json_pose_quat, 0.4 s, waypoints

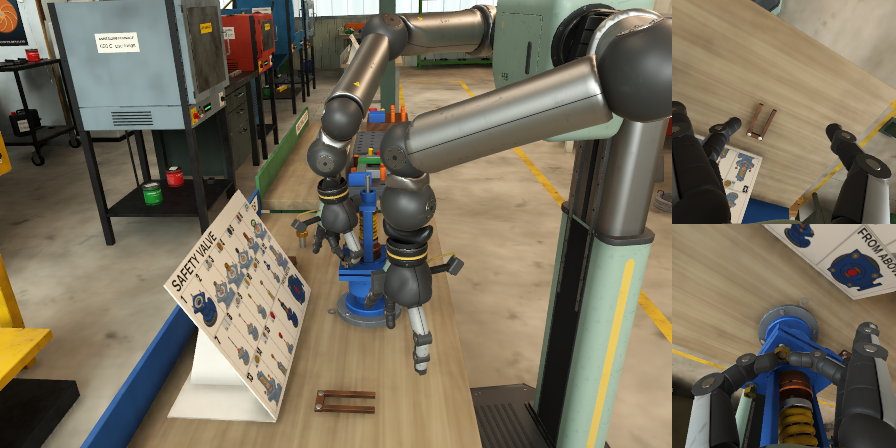R 510 109 928, -12 -7 -99, 45 -89 1, 11, tips 0 -16 129, 23 87 142, 0 12 131, -23 79 145. L 443 399 933, 0 0 -100, -21 98 0, 100, tips 0 59 145, 23 -103 129, 0 -58 147, -23 -102 129. Base. Camera 586 1059 1434, -6 -91 -40, -100 8 -4
{"right": {"position": [0.510, 0.109, 0.928], "rotation": [0.019, 0.970, 0.231, -0.068], "gripper": 0.011, "thumb": [0.000, -0.016, 0.129], "index": [0.023, 0.087, 0.142], "middle": [0.000, 0.012, 0.131], "ring": [-0.023, 0.079, 0.145]}, "left": {"position": [0.443, 0.399, 0.933], "rotation": [0.001, -0.104, 0.995, -0.002], "gripper": 0.100, "thumb": [0.000, 0.059, 0.145], "index": [0.023, -0.103, 0.129], "middle": [0.000, -0.058, 0.147], "ring": [-0.023, -0.102, 0.129]}, "base": [0.000, 0.000, 0.000]}

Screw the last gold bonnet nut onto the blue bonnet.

{"right": {"rotation": [0.018, 0.971, 0.230, -0.066], "gripper": 0.000, "thumb": [0.000, -0.010, 0.126], "index": [0.023, 0.089, 0.140], "middle": [0.000, 0.001, 0.126]}, "left": {"position": [0.443, 0.400, 0.933], "thumb": [0.000, 0.060, 0.145], "index": [0.023, -0.101, 0.130], "ring": [-0.023, -0.102, 0.130]}}
